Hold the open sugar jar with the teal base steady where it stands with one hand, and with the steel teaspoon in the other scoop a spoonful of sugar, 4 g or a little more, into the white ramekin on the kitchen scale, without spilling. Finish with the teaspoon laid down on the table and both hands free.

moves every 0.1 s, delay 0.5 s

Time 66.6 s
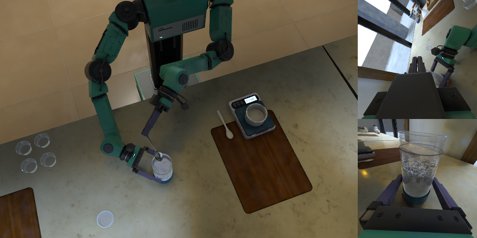C565 R485826346590524463462500408079e419779435 L467778365450533420463575554002e541789465

hold
hold
hold
hold
R500499502500500500494
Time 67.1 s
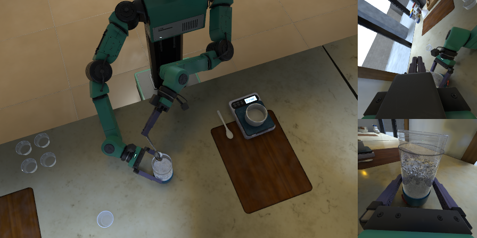C565 R486826346590524463462500408079e420780434 L467778365450533420463575554002e541789465

hold
hold
L500499501e503496498
Le512487495
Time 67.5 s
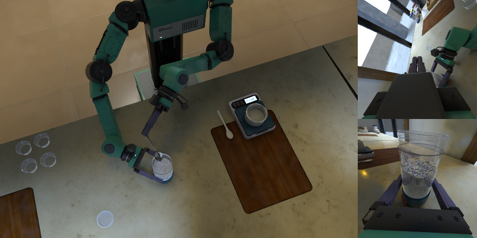C565 R486826346590524463462500408074e420779434 L467778365450533420463575554002e541789465

Le519479493
Le520473492
L501499502500501500500e519472494
Le514473495
L502502500503500501500e508481498
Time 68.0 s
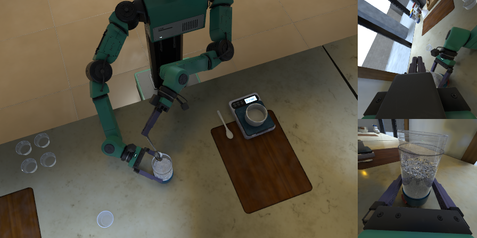C565 R486826346590524463462500408074e420780434 L467778365450533420463576554002e541788464

L503506498506500504500e502491499
L505511495509500506500
L506514494512500509500
L507514492514500510500
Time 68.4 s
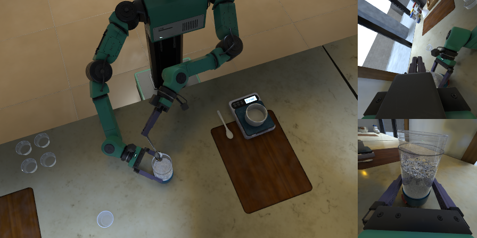C565 R486826346590524463462500408074e420780434 L467778365450532419463576554002e550778461

L508513491515500510500
L509511491515500510500
L509510491514500510500
L508510491513500508500
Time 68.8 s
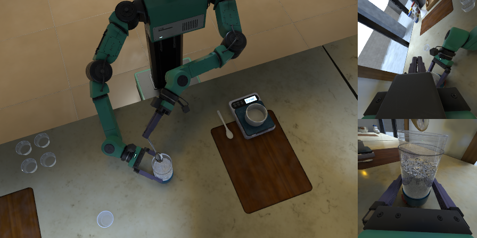C565 R486826346590524463462500408074e420780434 L468781363448536422459569560002e552773461

L507509492511500506500
L507509493508500505500
L506509494506500505500
L505509496503500502500
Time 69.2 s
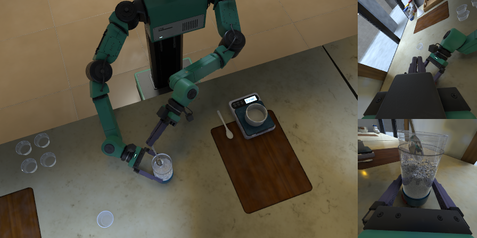C565 R486826346590524463462500408074e420780434 L472787359442544431449547573002e550770460

L504509498499500499500
L504507499495499496500
L503504501492499494500
L500501503491500494500
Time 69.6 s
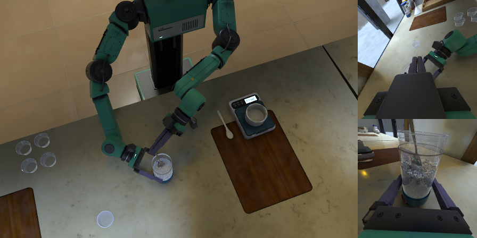C565 R486826346590524463462500408074e420779434 L475791354437548439446529579002e543768459

L499499504491500494500
L498498505491500494500
L498498506491500494500
L497498507491500494500
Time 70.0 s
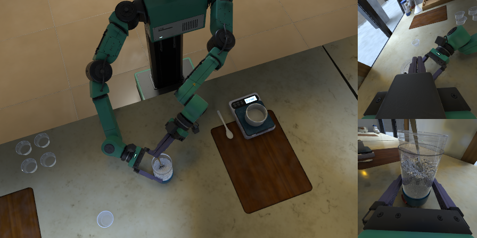C565 R486826346590524463462500408074e420779434 L476795352437548439446529579002e540769459

L497499508491500494500
L496498508491500495500
L496498507491500495500
L496498507491501494500
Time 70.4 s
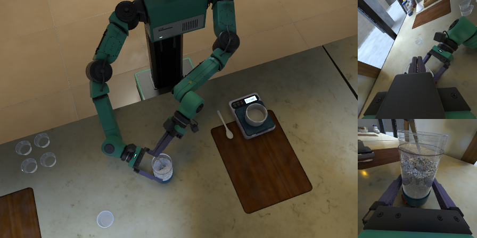C565 R486826346590524463462500408074e420780434 L476796352441546433449542575002e545772460

L496498508491500494500
L496497508491500495500
L496497508491500495500
L496498508491500494500
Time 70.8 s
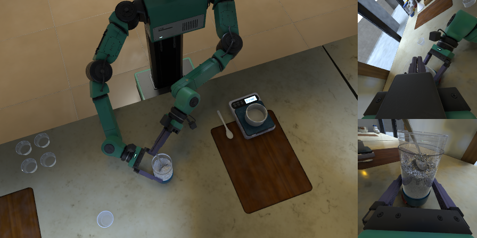C565 R486826346590524463462500408074e420780434 L474796355446541427454558567002e549776461

L496499508491500494500
L495500508490500494500
L495500508490500493500
L495502508489501493500
